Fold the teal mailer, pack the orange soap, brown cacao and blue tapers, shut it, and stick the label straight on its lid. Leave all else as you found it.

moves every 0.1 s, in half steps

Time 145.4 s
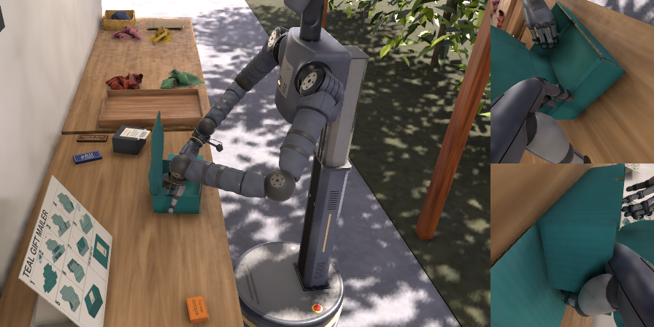C530 R443751653431572493510500400000t514538624i521551624m504552624r487551622l473551609e508687745 L450731577471595490503491400096t515513623i521403627m504391624r487393621l472397603e533679531

Li502470486
Li501469485m500505505
Lt500498501i501479492m501506503r500503500l500503501
L494534511t500489501i500502498m501505501r500512500l500509504
L494522511t500488502i500506499m501504501r500513500l500511505
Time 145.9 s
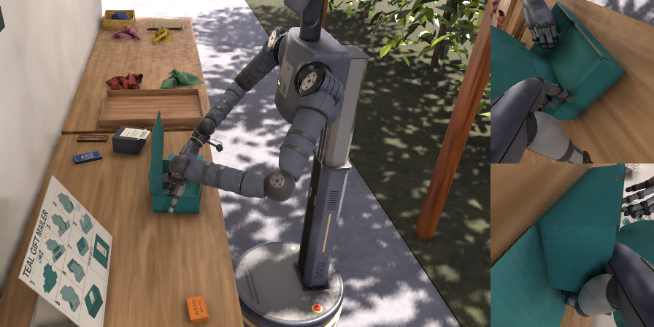C530 R443751653431572493510500400000t514538624i521551624m504552624r487551622l473551609e508687745 L450732578472595490503490401092t515507624i521406626m503393624r487402621l473406607e533679531

L494506507t500487501i500507499r500513500l500512503
L495488502489498496500i500510500r500513500l500513501
L494482516498500510500i500511500r500513500
R498534510 L490486537509504525500t500497499i500511500r500512500l499506498
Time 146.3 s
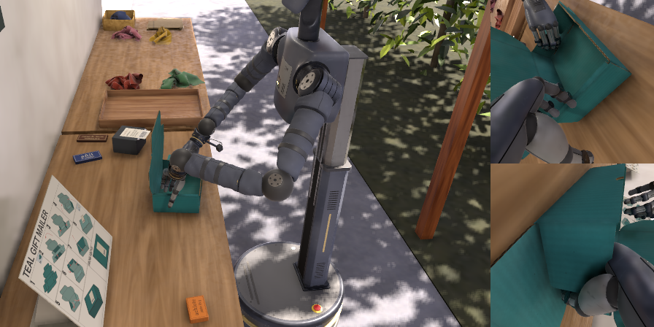C530 R443751653431572493510499400000t514538624i521551624m504552624r487551622l473551609e508688745 L449728581468594489503489401075t515496625i521418626m504394626r487418621l473421610e532679531

L488506547514506535500t500491500i500511500r500512500l499508499
L486526548514506542500t500490500i500512500r500512500l500506500
L486546537511506539500t500491500i500506500r500505500l500506500
L485562524508504532500t500491500i500506500r500505500l500504500
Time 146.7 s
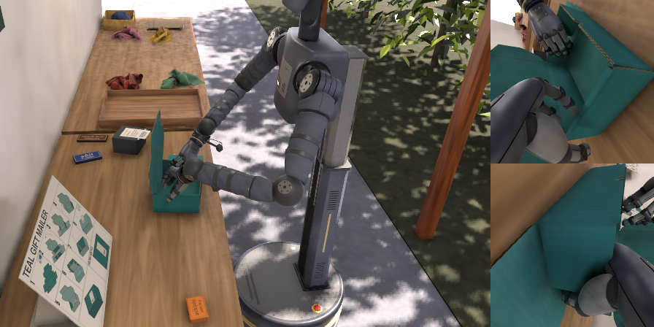C530 R443751653431572492510499401000t514538624i521551624m504552624r487551621l473551609e508687745 L446733590442582499500499400058t515485625i521430626m504394626r487430621l473429609e541685533

R498534510 L485566516504502523500t500491500
L488564508500502515500t500489500
L491554504500500509500t500498499i500503499m500502500r500488500l500488500
L492542501501500506500t500498500i500501500r500496500l500497500
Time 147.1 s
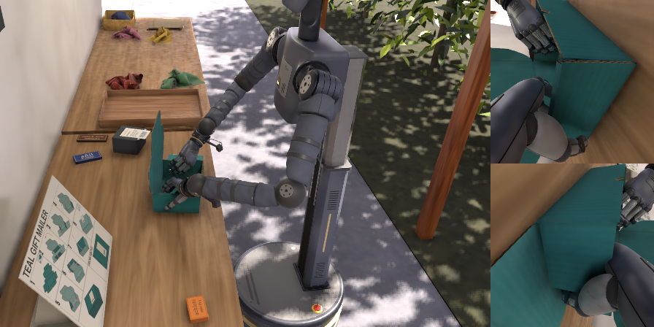C530 R443751653431572492510499401000t514538624i521551624m504552624r487551621l473551609e508687745 L444745592434575500500500400047t515477625i521435625m504395626r487426622l472424609e543690538

L494526501t500497500m500509500r500503500l500503500
Lt500496500i500499500m500511500r500505500l500505500
L496506500m500511500r500505500l500504500
Lm500512500
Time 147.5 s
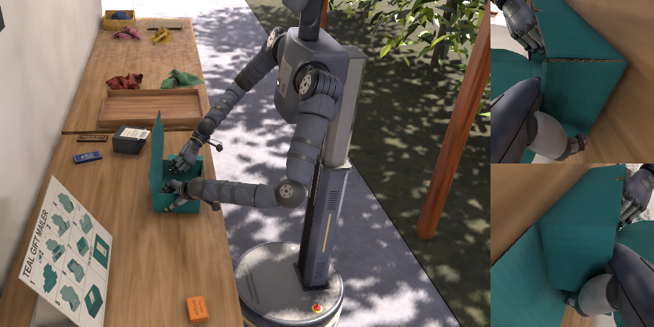C530 R443751653431572492510499401000t514538624i521551624m504552624r487551621l473551609e508687745 L444747592433574501500500400038t515473625i521434625m504407626r487432622l472430609e544691539

Lm500512500
Lm500512500
Lm500512500
Lm500512500
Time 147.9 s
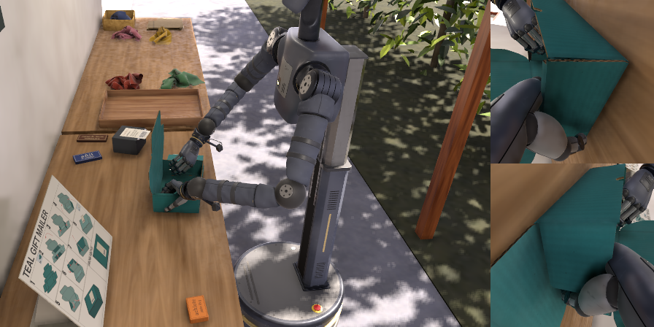C530 R443751653431572492510499401000t514538624i521551624m504552624r487551621l473551609e508687745 L444747592433574501500500400030t515473625i521434625m504421626r487433622l472431609e544691539

Lm500512500
Rt503517494i499495498m500497499 L497508499t500495499i500503500m500499500r500501500l500501500
Rt503518494 L500514500498498501500t500495500i500505500m500504500r500505500l500505500
L502520499498496501500m500506500l500505500
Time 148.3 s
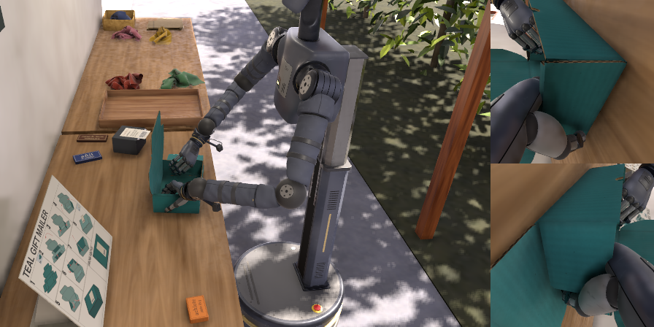C530 R443751653431572493510499401000t513538624i520551624m504552624r487551622l473551609e508687745 L444748592433574499500500400020t515469624i521437625m504430626r487436622l472434609e544692540

L501522502t500497500i500505500m500506499r500505500l500505500
L498522501t500496500i500505500m500506499r500505500l500505500
L497524499t500496500i500505500m500505500r500505500l500505500
L499526498t500496500i500505500r500505500l500505500
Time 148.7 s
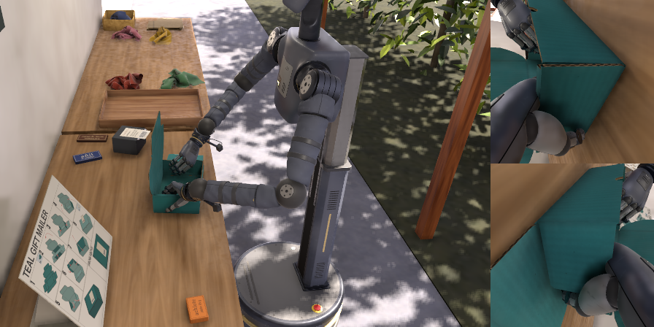C530 R443751653431572493510500400000t513538624i520551624m504552625r487552622l472551609e508687745 L444749592434575499502500400010t515466625i521443626m504438625r487442622l472440609e544692540

Lt500501500i500505500m500505500r500505500l500505500
Li500500499m500505500r500505500l500506500
L497526497i500500499m500505500r500500499
Lm500505500
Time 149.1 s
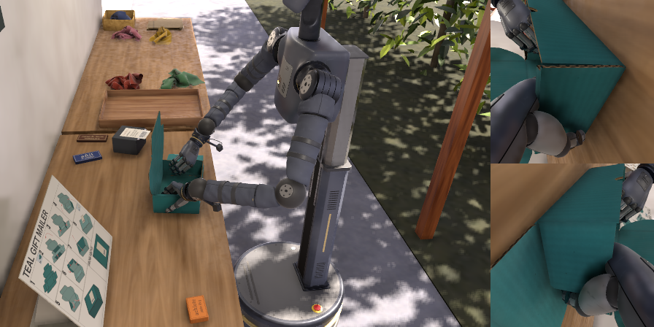C530 R443751653431572493510500400000t513538624i520551624m504552625r487552622l472551609e508687745 L444749592434575499502500400009t514468625i521443625m504444626r487445622l472446610e544692540

Lm500505500
Lt501495499i500501500m500501499
Lt501488497i500504499m500502498
Lt502482494i500507497m500504497r501501500
R495506498500500500500 Lt502481494i500508497l501502499
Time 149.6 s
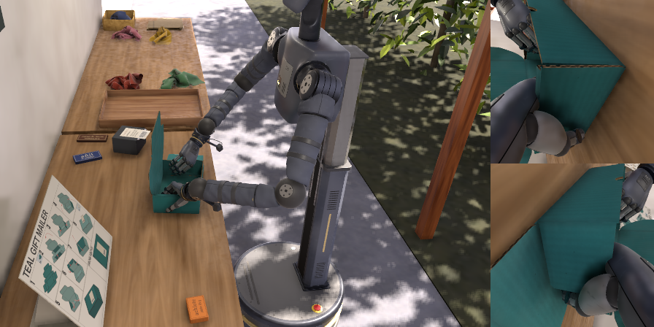C530 R443751653431572493510500400000t513538624i520551624m504552625r487552622l472551609e508687745 L444749592435576498502500400006t515466624i521445625m504445625r487444621l472446610e543692540

L498524496500502504500m500505498
Lt502482494
R494508501499500503500i500493497m501496498r501497499 Ll500501500
hold
R497504497500500500500
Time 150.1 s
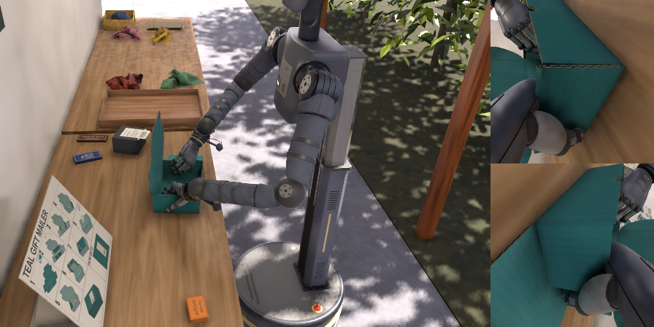C530 R443750653432573493510500400000t514539624i520552625m504552625r488552622l473551609e507687745 L444749592435576498502499400005t515465624i521445625m504445625r488444621l472446610e544692540

hold
hold
hold
Rt502515494r500498499l499499500 L498526496
R496502500t501507498i500497499m500498499r500499500l500499500 L498528495
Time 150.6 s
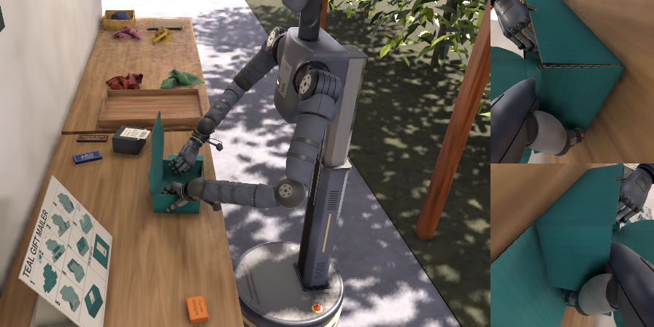C530 R443750652432573493510500400000t514539624i520553625m504552625r488552622l473551610e507687745 L444749592435576498502499400005t515465624i521445625m504445625r488444621l472446610e544692540

R500488504500506496500t500499500i500501500m500501500r500501500l500501500 L499532494
R503468512501512487500t500498500i500502500m500502500r500502500l500502500 L499536494
R510440517500516471500t500498500i500504500m500503500r500503500l500502500 L500538496
R515420524499520459500t501499499i500505500m500504500r500503500l500502500
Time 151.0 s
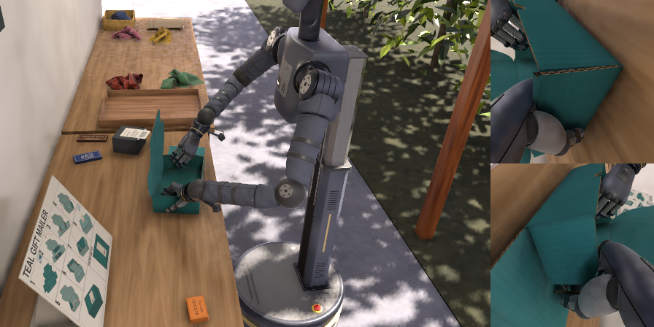C530 R446740656443582499501500400009t511531625i520556625m504555625r487557623l473560611e506683748 L444750592434575499502500400004t514464624i521445625m504445625r488445621l472447609e544692541

R518424540499522454500t502496499i500510500m500510500r500509499l499511499 L500536496
R520438559499524454500t504488498i500516500m500517500r499521499l499520497
R519460581501524458500t505479498i500521501m500519501r500524498l501518497
R516482598503522463500t502475500i500524501m500520501r501522499l499523498
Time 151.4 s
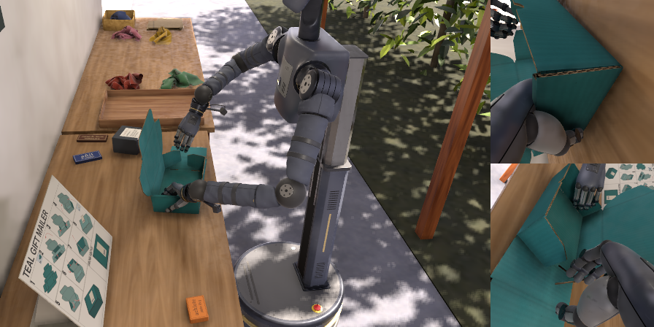C530 R453728671472596507484502401046t516514624i521576626m504575626r487581622l473581609e503670758 L444750592433575499502500400004t514464624i521445624m504445625r488445621l472447609e544693541

R510498605507520471500t500476500i500525500m500522501r501521499l500519497
R506510607507516477500t500482500i501526498m500526500r500522500l499517494
R502528607506512484500t500486499m500521499r500516500l500510495
R498544604504508489500t500491499i500508499r500509500l499507496
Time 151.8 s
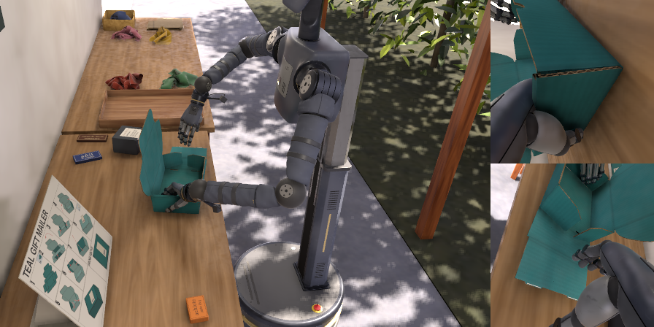C530 R456731695487598513474509404096t516490624i521606624m504604626r487605622l473600605e510656769 L444750592433575499502500400004t514464624i521445624m504445625r488445621l472447609e544693541

R497560596
R493570582
R493570553
R494560527
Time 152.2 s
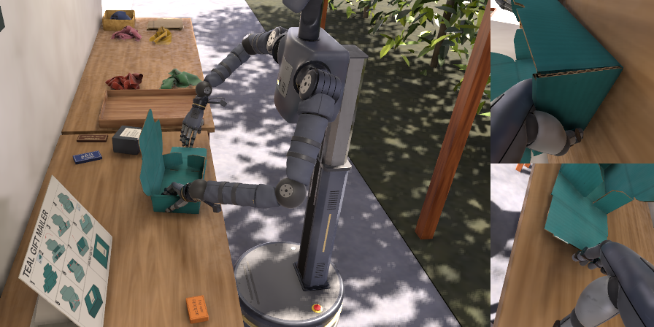C530 R456745711489599513474510404096t516488623i521604625m504606625r487607622l473601604e515653772 L444750592433575499502500400004t514464624i521445624m504445625r488445621l472447609e544693541

R495538509
hold
hold
hold
hold
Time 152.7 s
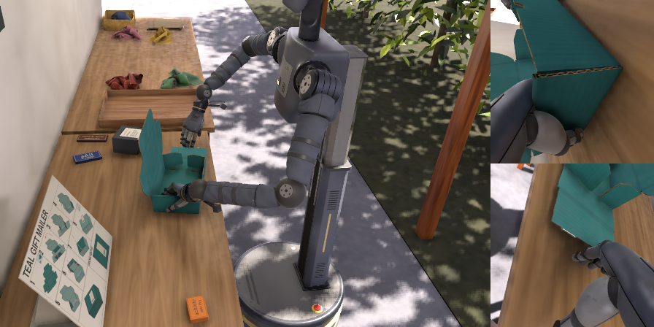C530 R456747712489598513474510404096t516488623i521604625m504606625r487607622l473601604e514655772 L444750592433575499502500400004t514464624i521445624m504445625r488445621l472447609e544693541

hold
R493504494
hold
hold
hold
hold
R495504498
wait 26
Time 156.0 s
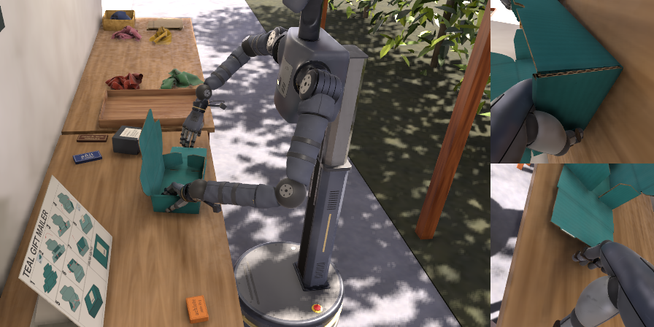C530 R456747711489598514474510404096t516488623i521604625m504606625r487607622l472603603e514655772 L444750592433575499502500400004t514464624i521445624m504445625r488445621l472447609e544693541

hold
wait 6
R495500498499500498500 L499534494
R491474504498496495500 L499526494
R489446505494492492500 L498518495
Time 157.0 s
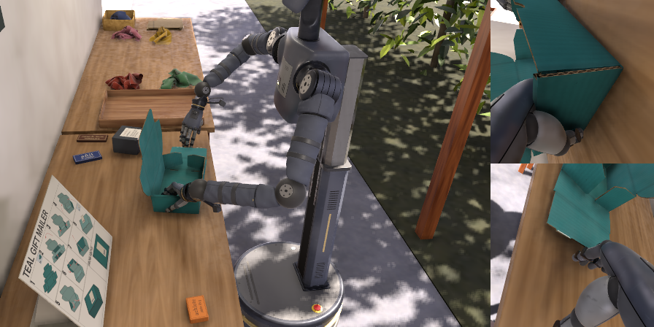C530 R455743712491599512476509403096t516488623i521604625m504606625r487607622l472603603e515654772 L444750592434575499502500400004t514464624i521445625m504445625r488445621l472447609e544692541

R488444479493486490500 L498512495
R489458446494482492500 L498506495
R489482417496482495500 L498502496
R490504406497484497500 L498500496
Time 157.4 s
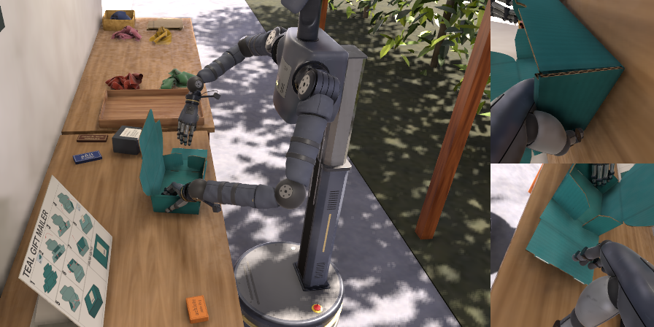C530 R453735699494600507489506401096t516488623i521604625m504606625r487607622l472603603e511655770 L444750592434575498501499400005t514464624i522444625m504445626r488444621l472447609e544692540

R494524404499486498500
R496538408502488499500
R497546411503492501500
R501550414501494502500
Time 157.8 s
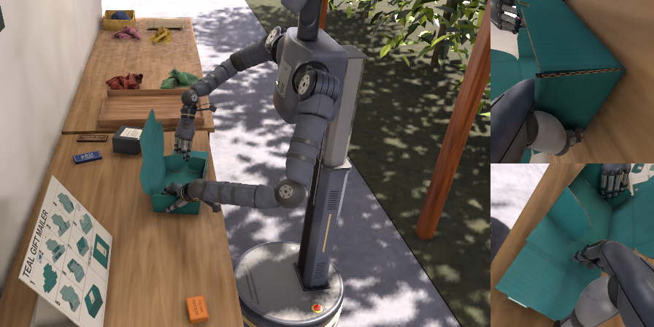C530 R452743679494600507497507400096t516488623i521604625m504606625r487607622l472603603e502669758 L444749592433575498501499400005t514464624i522445625m504445626r488444621l472447610e544692540

R501546419e471542445 Li499508497r500501499l501502499
R502540427 L500502500
R501534453
R502530479
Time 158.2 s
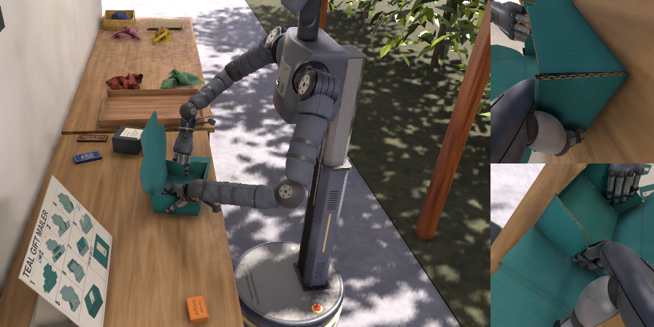C530 R452750666494600507498507400096t516488623i521604625m505604625r488607622l472603603e497677748 L444749591434575498501499400005t514465624i521446625m504445625r488444621l473445610e544692540

R503522497m499503500
Ri501502499
Rm498507500 Li499505498r499500500l500502499
Ri501503499m498508500
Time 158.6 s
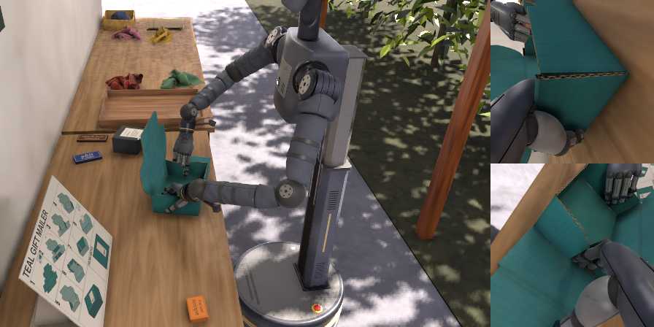C530 R452751665493600504497504400096t516488623i520603625m505601625r488607622l472603603e498677747 L444749591434575498501499400005t514466625i521446624m504445625r487444621l473445609e544692540

Rm497510500l500502499
Ri501505498m497511500
Ri502504499m497512501
Rm497512500
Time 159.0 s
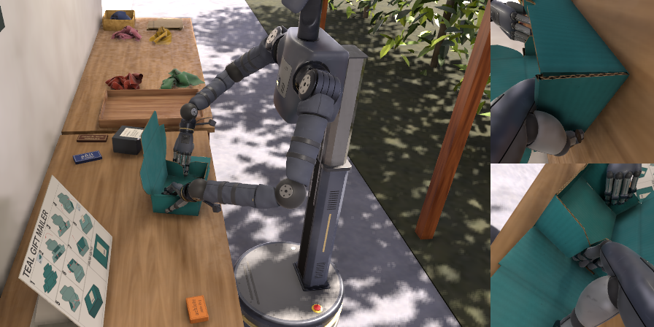C530 R452751666493600504497504400096t516488623i521607624m505602625r488607622l472604602e498677748 L444749591434575498501499400005t514466625i521446624m504445625r487444621l473445609e544692540

Rm497513500
hold
Ri501500500m497513499 Lm500504498r501501500l499502500
hold
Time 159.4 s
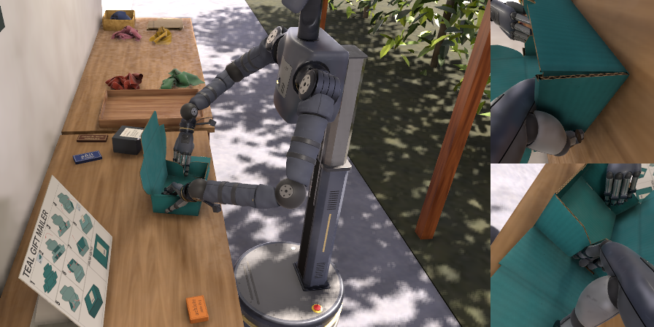C530 R452750666493600504497504400096t515488623i522608623m504604626r488607622l472604602e498677748 L444749591434575498501499400005t514466625i521446624m504445625r488444621l472445610e544692540

Ri500499500m497514498
Ri500499501 Ll499503499
hold
Rm497515497 L498502501
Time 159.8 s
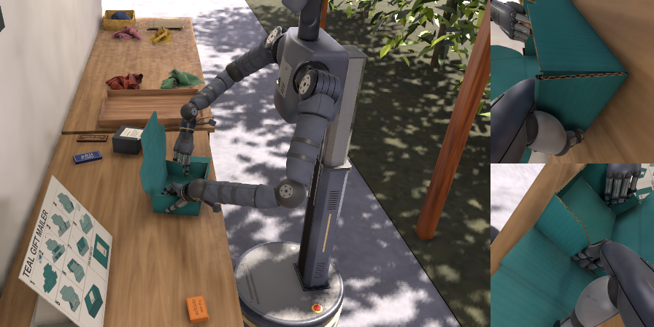C530 R452750666493600504498504400096t515487623i521607624m504604626r488607622l472604602e498677748 L444749591434575498501499400005t514466625i521446624m504445625r488444621l472446610e544692540

R502522499i500499500 L502506495503510501500t503482494i500504499
R502526499 L503512488503516501500
Ri500499500 L502518490503512501500t502483494l500502500
Rm498512498 L503526497m500502499
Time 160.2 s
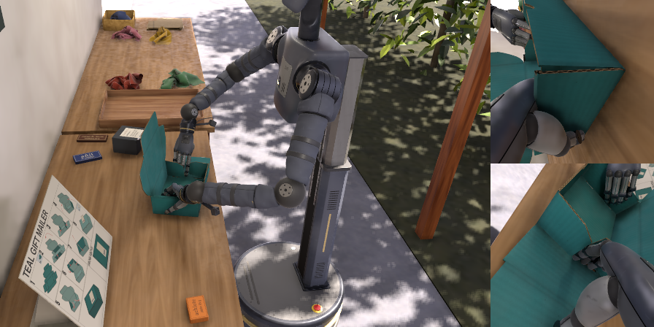C530 R452751666492600503497503400096t515487623i521605624m503609624r488607622l472605602e498678748 L444749590433574502495498400005t514467625i521447625m504447625r488445621l471448609e543691539

L503532497i500503499
Rm499509499 L503536497t503482494i500504498m500502499l501500500
Ri501498500 L503538497
R498522496i501496501m500508500 L503540497
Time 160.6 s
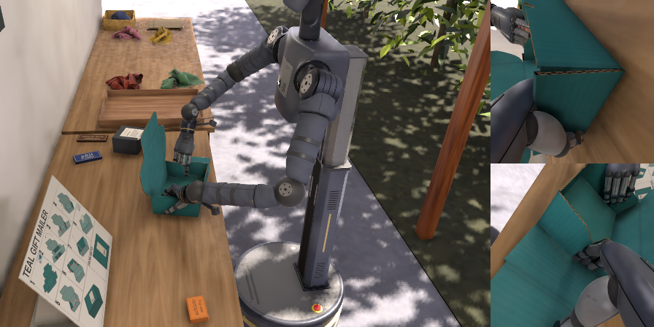C530 R452751666492600503497503400096t515487623i521604624m503610624r488607622l472605602e498678748 L444750590434575501496498400005t512467624i521447624m504447625r488445621l472447610e543691540

Ri501496501m500507500 Ll501501499
Ri500495502m500507500 Lt504483495
Ri500495502m500506500
Ri500495502
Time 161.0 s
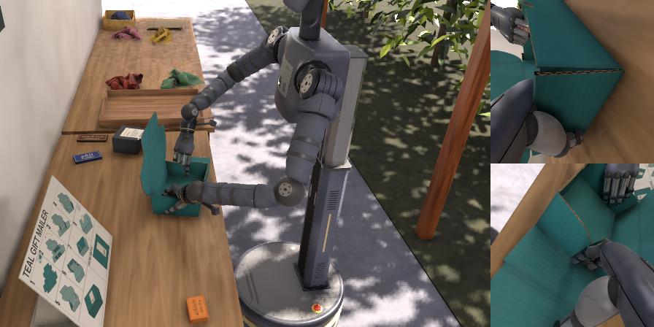C530 R452751666492600503497503400096t515487623i521600626m503608625r488607622l472605602e498678747 L444750590434575501496498400005t512467624i521448624m504447625r488445621l472448609e543691540

Ri500495501
Ri500495501m501506499
hold
Ri500494501
Rm501506499
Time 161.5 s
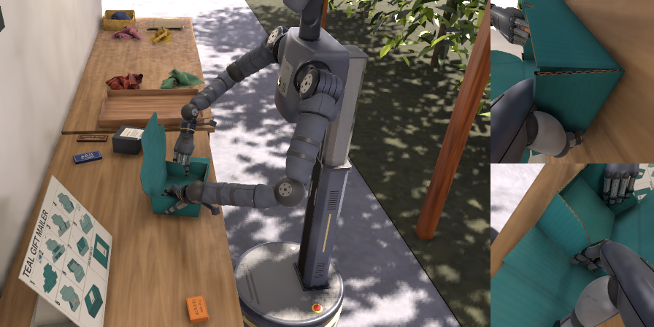C530 R452751665492600503497503400096t516488623i521599626m503607625r488607622l472605602e498678747 L444750590434575501496498400005t512467624i521448624m504447625r488445621l472448609e543691540

hold
Ri500493502
Ri500492502m502506499
Ri500493501
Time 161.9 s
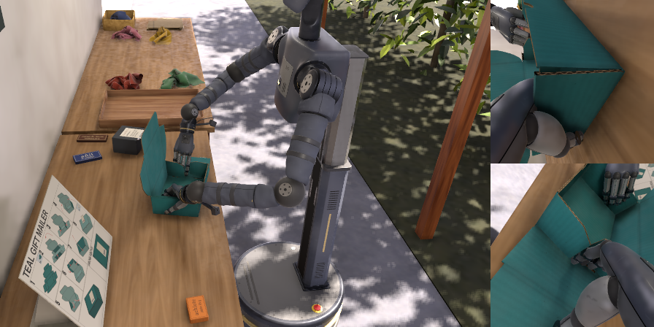C530 R452751665492600503497503400096t516488623i521598626m503607625r488607622l472605602e498678747 L444750590434575501496498400005t512467624i521448624m504447625r488445621l472448609e543691540

Ri500495500m502505499
Ri500496500
Ri500496501
Ri500495501
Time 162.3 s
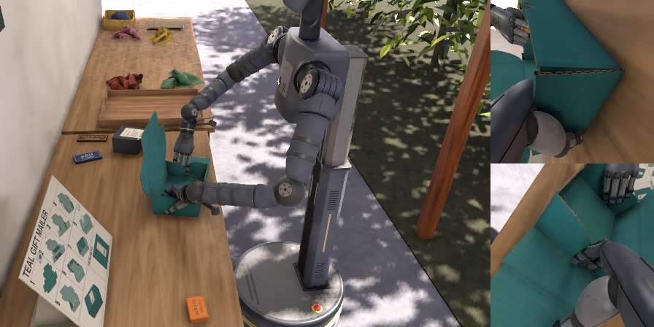C530 R452751665493600503497503400096t516488623i521599626m503607625r488607622l472605602e498678747 L444750590434575501496498400005t512467624i521448624m504447625r488445621l472448609e543691540

Ri499494502m502505500
Ri499493502
hold
Rm503504499
Ri499494501
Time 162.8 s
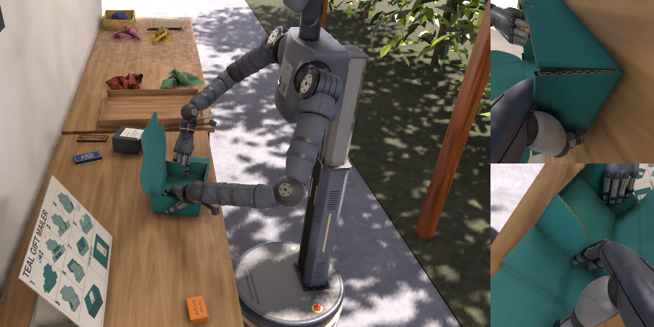C530 R452751665492600503497503400096t516488623i521598627m504607625r488607622l472605602e498678747 L444750590434575501496498400005t512467624i521448624m504447625r488445621l472448609e543691540

Ri499495500
Ri499496500
Rm502504500
Ri499493502
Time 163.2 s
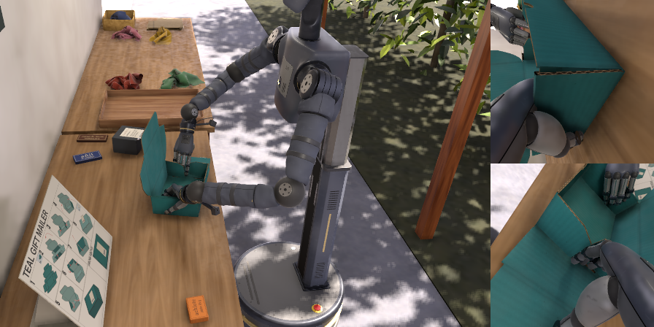C530 R452751665493600503497503400096t516488623i521598626m505607625r488607622l472605602e498678747 L444750590434575501496498400005t512467624i521448624m504447625r488445621l472448609e543691540

R499524503510500498500
Ri499492502m501504500
Ri500495501
Ri500496500
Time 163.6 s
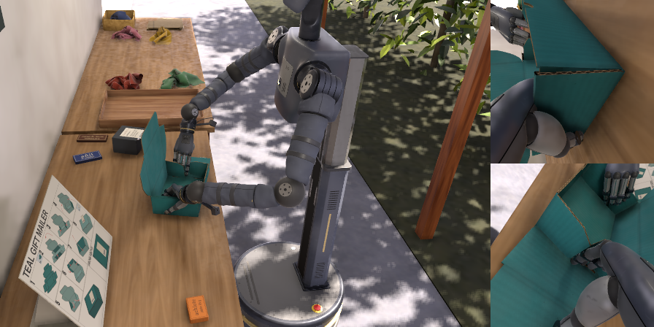C530 R452751665492600503497503400096t516488623i521598627m505607625r488607622l472605602e498678747 L444750590434575501496498400005t512467624i521448624m504447625r488445621l472448609e543691540

Ri500497500
Ri500498500
Rm501504500 L502532495
Ri499497501 L501522493
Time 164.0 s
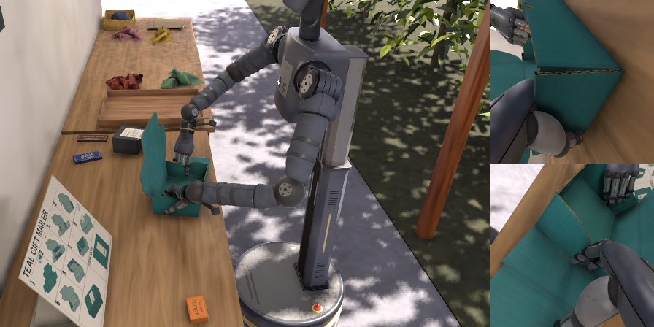C530 R452751665492600503497503400096t516488623i521598626m505607625r488607622l472605602e498678747 L444750590434575501496498400005t512467624i521447624m504447625r488445621l472448609e543691540

R497526503509498496500i499496501m500503500 L501516493
R492524506510494498500 L505514496503502503500
R482524508510488498500i499495501 L510516498503494503500
R468526512510484498500 L519516503503488503500m501503498
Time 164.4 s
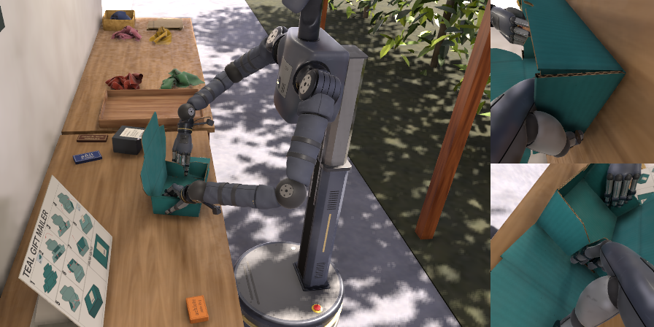C530 R450751665493600502504503400096t516488623i522600626m507609625r488607622l472605602e497678746 L445750590434575498501498400005t512466624i521447624m504446625r488445621l472447609e544691539

R458524514511482500500m498502500 L525516506503484501500
R456524515512480501500i497494501m497500500 L525516513503482501500
R456524515510482502500m497498501 L523516516503482501500
R465524516509488500500m496497501 L520516515503486501500
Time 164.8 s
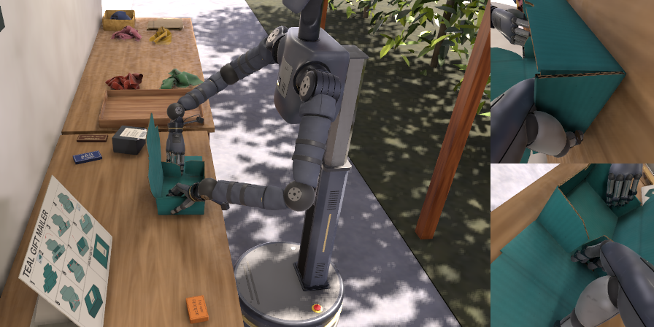C530 R444751666493600501518503402096t515488623i523602625m506611624r488607622l472605602e492678741 L449750590435575490513499401005t512467624i521447624m504446624r488445621l472447609e550693540

R474522511509494500500i496491502m496495502 L515514513501492502500m500503499
R484522509
Ri496491502m496494502
Rm497493502
Rm497493502
Rm497492502
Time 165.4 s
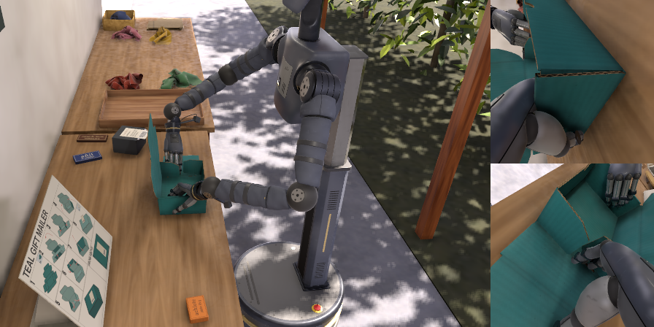C530 R442751666494600501523502403096t515487623i520599626m504609625r488607622l472605602e490678739 L450750591435575488517499402005t512467625i521447624m504446625r488445621l473447609e553695541

Ri498493501m497492502
Ri498494501m497491502
Rm497491502
Rm497490502 L503514503t502490497i500502499m500502499l500501500
Rm498490502 L507508497501504502500t500498500i500501500m500501500l500501500
L510504493501506502500t500501500i500499500m500499500r500499500l500499500
Rm499490502 L507500492t500502500i500497500m500497500r500497500l500498500
